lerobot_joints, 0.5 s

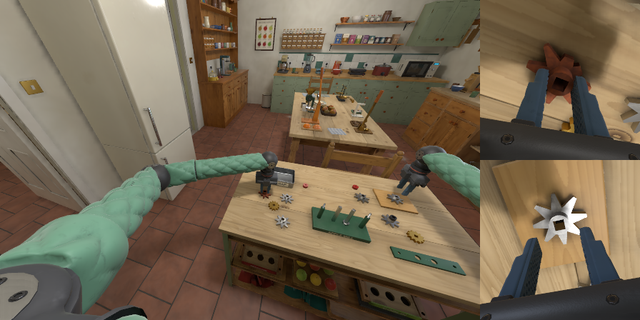R joints 68 46 -66 57 73 -88 -83, 956 -579 889, 0 0 -100, -100 -2 0, 40. L joints 63 33 -77 94 67 -89 70, 795 90 829, 0 -1 -100, 19 -98 1, 25. Torso joints 724. Base. Camera 150 24 1499, 77 25 -59, 31 -95 -1
{"right_j1.pos": 67.7, "right_j2.pos": 46.1, "right_j3.pos": -65.7, "right_j4.pos": 56.9, "right_j5.pos": 72.6, "right_j6.pos": -87.6, "right_j7.pos": -83.4, "right_grip.pos": 37, "left_j1.pos": 62.7, "left_j2.pos": 32.5, "left_j3.pos": -76.5, "left_j4.pos": 94.0, "left_j5.pos": 66.8, "left_j6.pos": -88.9, "left_j7.pos": 70.0, "left_grip.pos": 23, "t1.pos": 724.0, "forward.pos": 0.0, "left.pos": 0.0, "turn_left.pos": 0.0}

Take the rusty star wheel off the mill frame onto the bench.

{"right_j1.pos": 66.2, "right_j2.pos": 45.0, "right_j3.pos": -65.6, "right_j4.pos": 54.9, "right_j5.pos": 72.0, "right_j6.pos": -85.7, "right_j7.pos": -84.3, "right_grip.pos": 37, "left_j1.pos": 62.6, "left_j2.pos": 32.4, "left_j3.pos": -76.6, "left_j4.pos": 93.9, "left_j5.pos": 66.8, "left_j6.pos": -88.9, "left_j7.pos": 69.9, "left_grip.pos": 0, "t1.pos": 723.8, "forward.pos": 0.0, "left.pos": -0.1, "turn_left.pos": 0.0}
